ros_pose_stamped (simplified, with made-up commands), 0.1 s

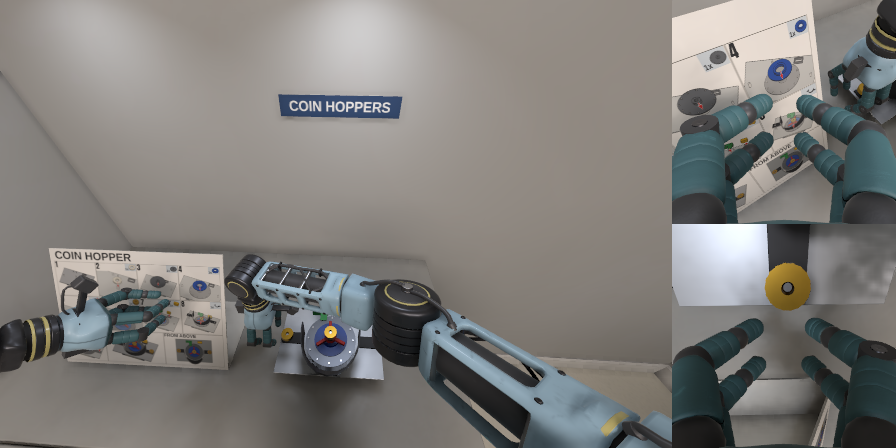R 453 136 66, -1 -1 -100, -99 17 1, 32, tips 18 -24 131, 19 25 131, -19 23 131, -19 -24 131. L 443 334 227, 63 -53 -57, -64 -76 1, 18, tips 18 17 130, 19 -17 131, -19 -17 131, -19 17 131. Base. Camera 139 -2 664, 77 -9 -63, -11 -99 1
right_pose: {position: {x: 0.4534, y: 0.1365, z: 0.0662}, orientation: {x: 0.646, y: -0.764, z: 0.000, w: 0.005}}
right_gripper: {position: 0.0321}
right_thumb: {thumb_x: 0.0185, thumb_y: -0.0237, thumb_z: 0.1310}
right_index: {index_x: 0.0186, index_y: 0.0246, index_z: 0.1311}
right_middle: {middle_x: -0.0186, middle_y: 0.0235, middle_z: 0.1309}
right_ring: {ring_x: -0.0186, ring_y: -0.0242, ring_z: 0.1309}
left_pose: {position: {x: 0.4429, y: 0.3343, z: 0.2273}, orientation: {x: 0.833, y: -0.303, z: 0.434, w: 0.161}}
left_gripper: {position: 0.0180}
left_thumb: {thumb_x: 0.0184, thumb_y: 0.0173, thumb_z: 0.1304}
left_index: {index_x: 0.0186, index_y: -0.0168, index_z: 0.1309}
left_middle: {middle_x: -0.0186, middle_y: -0.0171, middle_z: 0.1308}
left_ring: {ring_x: -0.0186, ring_y: 0.0169, ring_z: 0.1306}
base: {forward: 0.0000, left: 0.0000, turn_left: 0.000}

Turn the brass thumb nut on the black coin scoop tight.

right_pose: {position: {x: 0.4246, y: 0.1006, z: 0.0674}, orientation: {x: 0.646, y: -0.764, z: 0.000, w: 0.002}}
right_gripper: {position: 0.0314}
right_thumb: {thumb_x: 0.0183, thumb_y: -0.0236, thumb_z: 0.1305}
right_index: {index_x: 0.0186, index_y: 0.0239, index_z: 0.1313}
right_middle: {middle_x: -0.0186, middle_y: 0.0238, middle_z: 0.1310}
right_ring: {ring_x: -0.0186, ring_y: -0.0234, ring_z: 0.1309}
left_pose: {position: {x: 0.4421, y: 0.3313, z: 0.2286}, orientation: {x: 0.833, y: -0.303, z: 0.434, w: 0.160}}
left_gripper: {position: 0.0184}
left_thumb: {thumb_x: 0.0184, thumb_y: 0.0172, thumb_z: 0.1304}
left_index: {index_x: 0.0186, index_y: -0.0174, index_z: 0.1308}
left_middle: {middle_x: -0.0186, middle_y: -0.0172, middle_z: 0.1308}
left_ring: {ring_x: -0.0186, ring_y: 0.0168, ring_z: 0.1306}
base: {forward: -0.0001, left: -0.0001, turn_left: 0.000}
